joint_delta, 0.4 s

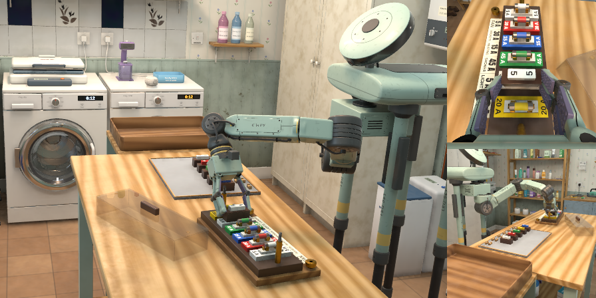R joints -68 117 90 102 97 110 -125, 684 277 81, -6 66 -75, 99 11 1, 67. Torso joints 605. Base. Camera 1214 1740 708, -30 -91 -28, -95 30 6

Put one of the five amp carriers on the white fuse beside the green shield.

R496502493492488500512491 B500500500
